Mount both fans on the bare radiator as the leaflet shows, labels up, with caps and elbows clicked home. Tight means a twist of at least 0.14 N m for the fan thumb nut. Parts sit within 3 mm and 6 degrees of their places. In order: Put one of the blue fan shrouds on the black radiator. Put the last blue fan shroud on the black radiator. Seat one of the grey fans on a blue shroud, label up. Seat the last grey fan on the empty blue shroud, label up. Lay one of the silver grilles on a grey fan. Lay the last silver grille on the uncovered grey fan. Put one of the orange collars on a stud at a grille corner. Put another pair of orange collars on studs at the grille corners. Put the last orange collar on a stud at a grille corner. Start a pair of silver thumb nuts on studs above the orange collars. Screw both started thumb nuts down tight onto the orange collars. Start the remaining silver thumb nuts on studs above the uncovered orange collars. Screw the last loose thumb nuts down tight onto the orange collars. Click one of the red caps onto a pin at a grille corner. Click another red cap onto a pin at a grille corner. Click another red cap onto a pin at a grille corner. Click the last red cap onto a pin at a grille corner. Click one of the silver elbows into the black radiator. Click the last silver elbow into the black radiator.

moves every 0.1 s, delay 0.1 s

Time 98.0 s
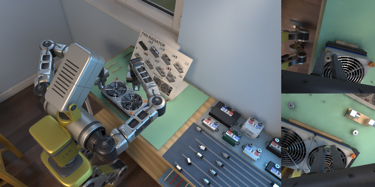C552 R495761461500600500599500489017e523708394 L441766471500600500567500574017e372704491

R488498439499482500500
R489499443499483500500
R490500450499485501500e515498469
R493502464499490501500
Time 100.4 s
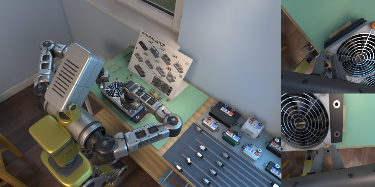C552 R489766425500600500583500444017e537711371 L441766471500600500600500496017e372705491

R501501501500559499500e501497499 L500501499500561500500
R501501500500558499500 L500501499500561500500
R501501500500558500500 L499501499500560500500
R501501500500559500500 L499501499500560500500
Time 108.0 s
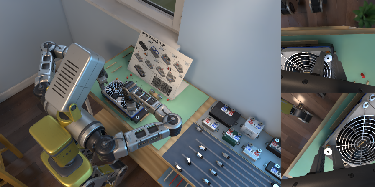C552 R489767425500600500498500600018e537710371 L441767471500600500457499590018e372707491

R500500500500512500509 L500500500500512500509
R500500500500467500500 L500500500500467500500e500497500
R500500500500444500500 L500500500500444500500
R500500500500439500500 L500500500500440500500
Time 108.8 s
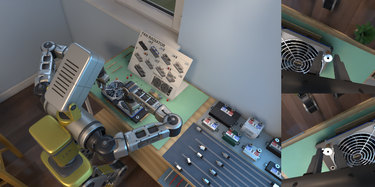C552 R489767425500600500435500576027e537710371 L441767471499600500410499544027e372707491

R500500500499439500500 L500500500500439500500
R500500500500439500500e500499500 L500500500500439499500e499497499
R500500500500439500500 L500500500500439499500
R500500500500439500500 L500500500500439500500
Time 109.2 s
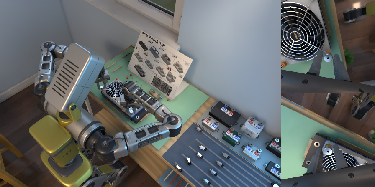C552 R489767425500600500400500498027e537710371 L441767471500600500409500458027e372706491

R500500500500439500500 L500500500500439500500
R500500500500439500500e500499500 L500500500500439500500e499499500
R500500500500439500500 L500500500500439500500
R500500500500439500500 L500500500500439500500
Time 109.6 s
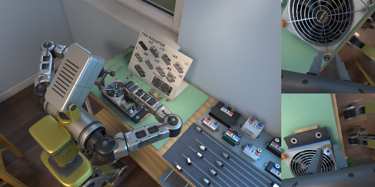C552 R489767425500600500439500421027e537711371 L441767471500600500476500403027e372706491

R500500500500439500500 L500500500500439500500e499498500
R501500500500439500500 L500500500500439500500
R500500500500439500500e500497500 L500500500500439500500
R500500500500439500500 L500500500500439500500e500498500
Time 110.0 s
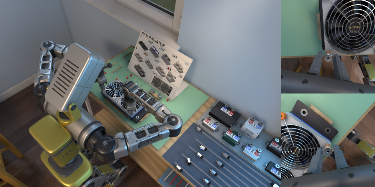C552 R489767425500600500523500403027e537711371 L441767471501600500560500420027e372706491

R500499500500439500500 L500500500500439500500
R500500500500439500500 L500500500500439500500
R500501500500439500500 L500500500500439500500e500499500
R500500500500439500500 L500500500500439500500
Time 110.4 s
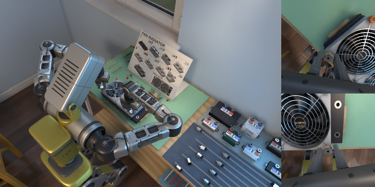C552 R489767425500600500590500456027e537711371 L441767471501600500600499496027e372705491

R500499500500439500500 L500500500500439500500e501497500
R500500500500443500500 L500500500500443500500
R500501500500463500500 L500500500500464500500
L500500500500486500500
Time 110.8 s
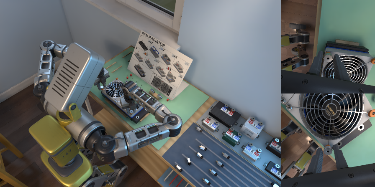C552 R489767425501600500591500540027e537711371 L441767471500600501567499574027e372704491

R500500500500498501500
hold
hold
R500500500500525500486 L500500500499525500486
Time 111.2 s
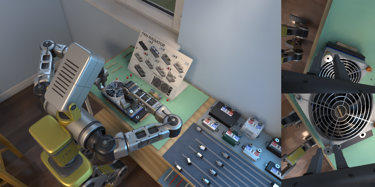C552 R489767425500600500586500552027e537712371 L441767471500600501557499582027e372705491

R500500500500550500500e501497501 L500500500500550500500e501499499
R500500500500560500500 L500500500500560500500
R500500500500560499500 L500500500500561500500
R500499500500561499500 L500500500500561500500
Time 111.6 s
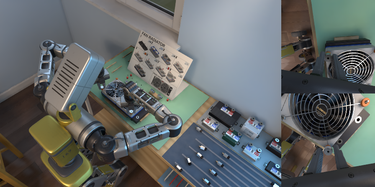C552 R489767425500600500600500497027e537711371 L441767471500600500592500538018e372705491

R500500500500561500500e500498500 L500500500500561500500e500500500
R500500500500561500500 L500500500500561500500
R500500500500561500500 L500500500500561500500
R500500500500561500500 L500500500500561500500
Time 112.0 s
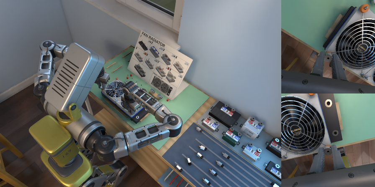C552 R489767425500600500561500421019e537711371 L441767471500600500588500452018e372705491

R500500500500561500500e500497500 L500500500500561500500e499498500
R500500500500561500500 L500500500500561500500
R500500500500561500500 L500500500500561500500
R500500500500561500500 L500500500500561500500
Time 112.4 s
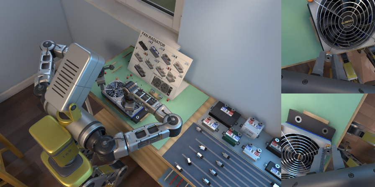C552 R489767425500600500477500403019e537710371 L441767471500600500518500402018e372705491

R500500500500561500500e500499500 L500500500500561500500
R500500500500561500500 L500500500500561500500
R500500500500561500500 L500500500500561500500
R500500500500561500500e500498500 L500500500500561500500e499499500
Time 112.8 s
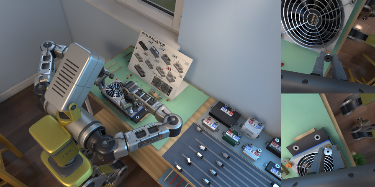C552 R489767425500600500416500446019e537711371 L441767471500600500444500417018e372706491

R500500500500561500500 L500500500500561500500
R500500500500561500500 L500500500500561500500
R500500500500562500500 L500500500500561500500
R500500500500562500500e500497500 L500500500500561500500e500499500
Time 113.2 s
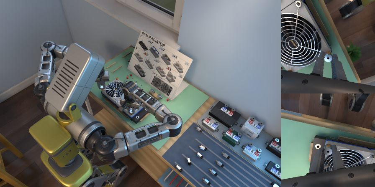C552 R489767425500600500409500542019e537710371 L441767471500600500400500502018e372707491

R500500500500561500500 L500500500500561500500
R500500500500561500500 L500500500500561500500
R500500500500561500500 L500500500500561500500
R500500500500561500500e500497500 L500500500500561500500e499500500
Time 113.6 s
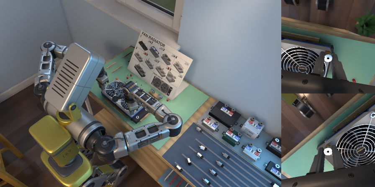C552 R489767425500600500476500597019e537710371 L441767471500600500438500579018e372707491

R500500500500553500510 L500500500500553500510
R500500500500512500508 L500500500500512500509
R500499500500467500500 L500500500500467500500
R500499500500443500500 L500500500500444500500e500498500
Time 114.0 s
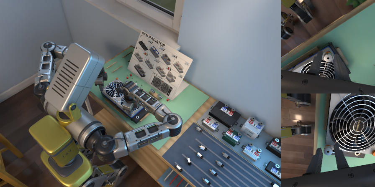C552 R489767425500600500536500593029e537709371 L441767471500600500495500600027e372707491

R500500500500439500500 L500500500500440500500
R500501500500439500500e500499500 L500500500500439500500
R500500500500439500500 L500500500500439500500
R500500500500439500500 L500500500500439500500e499497500
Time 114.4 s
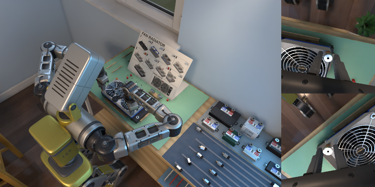C552 R489767425500600500454500589027e537710371 L441767471500600500422500562027e372707491

R500500500500439500500 L500500500500439500500
R500500500500439500500 L500500500500439500500
R500500500500439500500e500499500 L500500500500439500500e499498500
R500500500500439500500 L500500500500439500500
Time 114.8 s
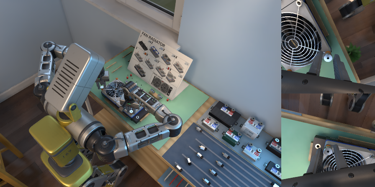C552 R489767425500600500402500520027e537711371 L441767471499600500402499479027e372707491

R500500500500439500500 L500500500500439500500
R500500500500439500500 L500500500500439499500
R500500500500439500500e500498500 L500500500500439499500e500497499
R500500500500439500500 L500500500500439500500
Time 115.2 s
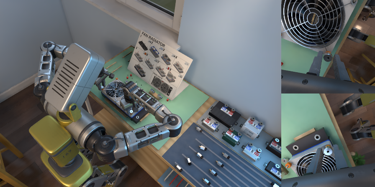C552 R489767425500600500423500436027e537711371 L441767471500600500455500411027e372707491

R500500500500439500500 L500500500500439500500
R500500500500439500500 L500501500500439500500
R500500500500439500500e500499500 L500500500500439500500e500499500
R500500500500439500500 L500500500500439500500
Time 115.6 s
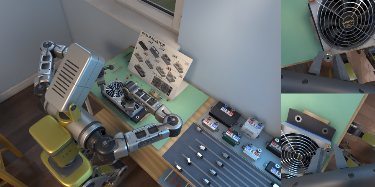C552 R489767425500600500501500400027e537711371 L441767471501600500541500409027e372706491

R500500500500439500500 L500500500500439500500
R500500500500439500500 L500500500500439500500e500497500
R500500500500439500500 L500500500500439500500
R500500500500439500500e500497500 L500500500500439500500
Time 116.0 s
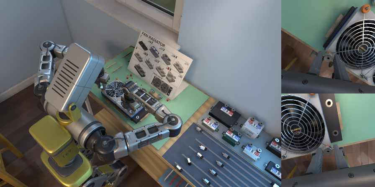C552 R489767425500600500571500429027e537711371 L441767471501600500593500464027e372705491

R500500500500439500500 L500500500500439500500
R500500500500439500500 L500499500500439500500e500496500
R500500500500443501500 L500500500500443500500
R500500500500464501500 L501500500500464500500
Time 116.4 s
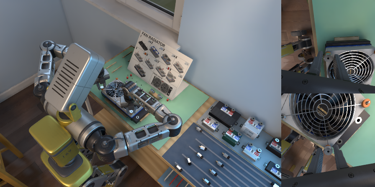C552 R489767425501600500599499511027e537711371 L441767471500600501587499550027e372705491

R501500500500486500500 L500501500499486500500
L500500500
R500500500 L500500500500500500500
hold
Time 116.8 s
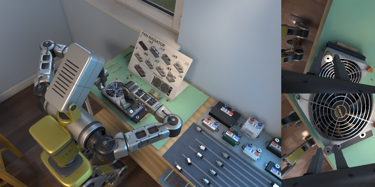C552 R489767425500600500585500552027e537711371 L441767471500600500557500582027e372705491

R500500500500504500486 L500500500500504500486
R500500500500525500500 L500500500500525500500
R500500500500548500500 L500500500500547500500
R500500500500559500500e500498500 L500500500500558500500e499499500
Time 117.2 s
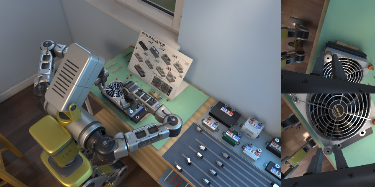C552 R489767425500600500592500539027e537711371 L441767471500600500569500573018e372705491

R500500500500560500500 L500500500500561500500
R500500500500561500500 L500500500500561500500
R500500500500561500500 L500500500500561500500
R500500500500561500500e500497500 L500500500500561500500e500500500
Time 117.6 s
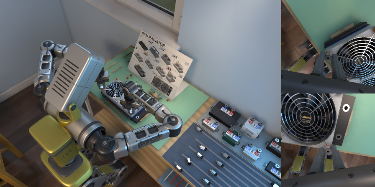C552 R489767425500600500589500455018e537711371 L441767471500600500600500495018e372705491

R500500500500561500500 L500500500500561500500
R500500500500561500500 L500500500500561500500
R500500500500561500500 L500500500500561500500
R500500500500561500500e500498501 L500500500500561500500e499500500
